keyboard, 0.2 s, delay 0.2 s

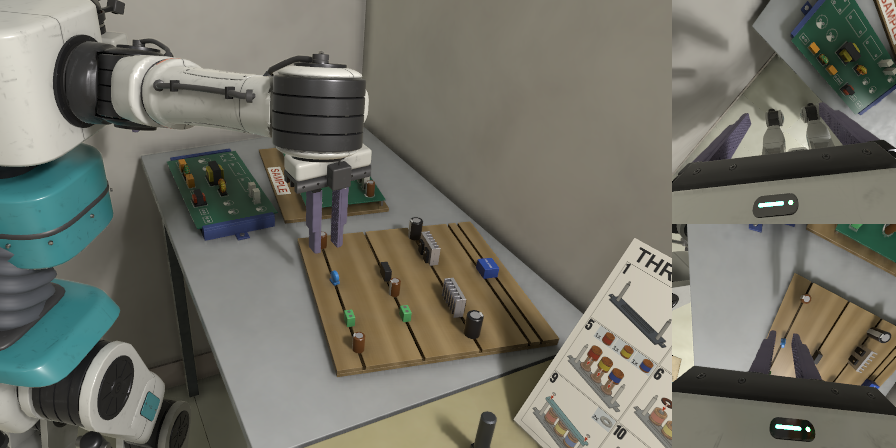R 1 561 823, 0 100 1, 88 0 48, 30. L -433 466 1077, 0 100 0, 97 0 -23, 128. Base. Camera 643, 2 54 84, 100 -3 0

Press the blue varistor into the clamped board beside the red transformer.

R> d2 f9 s4
